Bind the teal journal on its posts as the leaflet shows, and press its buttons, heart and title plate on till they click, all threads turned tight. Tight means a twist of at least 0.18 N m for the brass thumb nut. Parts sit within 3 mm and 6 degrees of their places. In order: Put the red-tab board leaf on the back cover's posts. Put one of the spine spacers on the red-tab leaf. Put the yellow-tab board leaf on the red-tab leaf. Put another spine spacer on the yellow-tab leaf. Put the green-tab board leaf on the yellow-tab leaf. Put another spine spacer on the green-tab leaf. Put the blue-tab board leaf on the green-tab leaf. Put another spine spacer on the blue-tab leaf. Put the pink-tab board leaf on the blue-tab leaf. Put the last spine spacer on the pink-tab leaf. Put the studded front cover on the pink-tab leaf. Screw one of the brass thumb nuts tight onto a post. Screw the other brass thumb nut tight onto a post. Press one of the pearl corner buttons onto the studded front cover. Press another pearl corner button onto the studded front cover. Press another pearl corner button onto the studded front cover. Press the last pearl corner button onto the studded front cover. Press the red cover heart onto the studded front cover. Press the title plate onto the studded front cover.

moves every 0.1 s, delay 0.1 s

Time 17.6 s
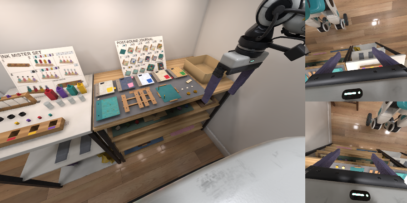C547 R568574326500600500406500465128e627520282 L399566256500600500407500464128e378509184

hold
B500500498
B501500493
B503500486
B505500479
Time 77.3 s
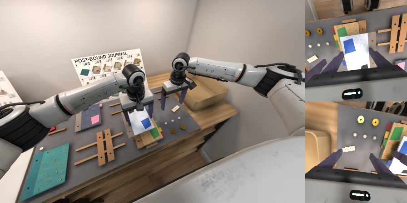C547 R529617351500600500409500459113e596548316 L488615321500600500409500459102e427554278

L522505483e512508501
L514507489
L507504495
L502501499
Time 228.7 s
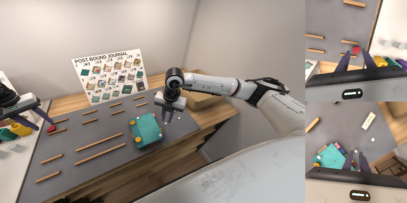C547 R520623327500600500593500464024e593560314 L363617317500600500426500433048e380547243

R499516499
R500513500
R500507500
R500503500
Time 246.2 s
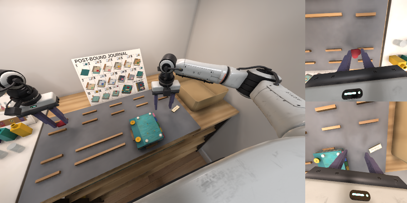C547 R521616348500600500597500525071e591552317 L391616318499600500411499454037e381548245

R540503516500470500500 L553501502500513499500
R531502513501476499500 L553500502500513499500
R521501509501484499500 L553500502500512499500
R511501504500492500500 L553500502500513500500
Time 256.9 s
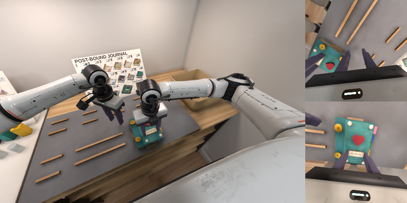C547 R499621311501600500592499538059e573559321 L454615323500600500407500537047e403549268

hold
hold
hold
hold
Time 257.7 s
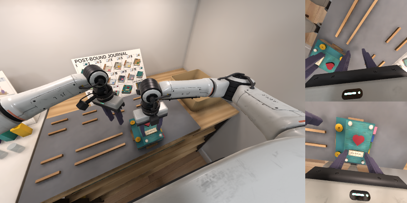C547 R500618311500600500591500542070e574557322 L454615323500600500407500537047e403549268

R519486505500468500500
R523490506500464500500
R523493505500463500500
R522493506500462500500
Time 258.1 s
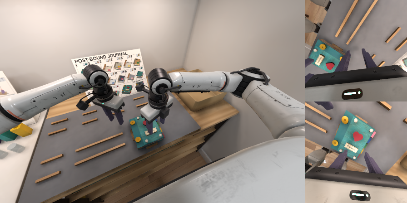C547 R508612313500600500562500579070e584552320 L454615323500600500407500537047e403549268

R522493506500462499500
R522493505500463499500
R523493506500463499500
R523493506500462500500
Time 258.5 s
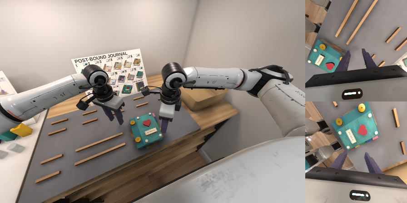C547 R518609316500600500508500600070e594549316 L454615323500600500407500537047e403549268

R522493506500462500500e522491489
R522493505500463499500e521491489
R523493505500463499500e519492488
R523493506500462499500e520493487
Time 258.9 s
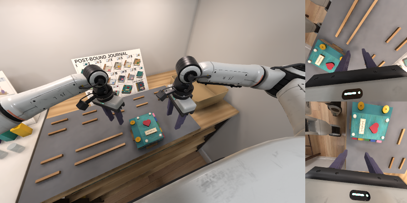C547 R527606318499600500459500591070e601546312 L454615323500600500407500537047e403549268

R523493506500462499500
R523493506500462499500
R522493506500463500500
R519494505500468500500
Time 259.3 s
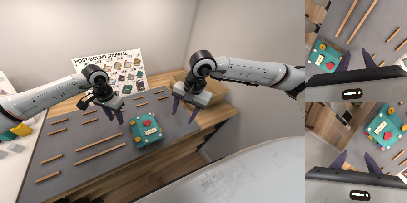C547 R538602321500600500412500547070e612543304 L454615323500600500407500537047e403549268

R515496503500475499500
R508498502500486499500
hold
hold
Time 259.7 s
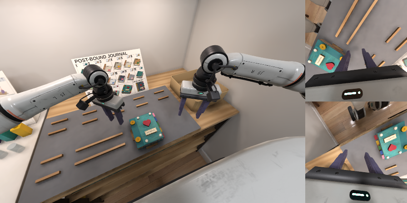C547 R543601322500600500402500518070e615542302 L454615323500600500407500537047e403549268

R500500500
R500500500500500500500
hold
hold
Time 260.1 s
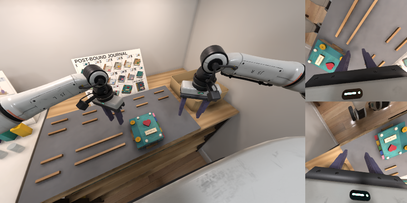C547 R543601322500600500402500518070e615542302 L454615323500600500407500537047e403549268

hold
hold
hold
hold
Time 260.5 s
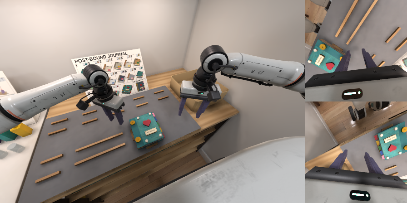C547 R543601323500600500402500518070e615542302 L454615323500600500407500537047e403549268

done
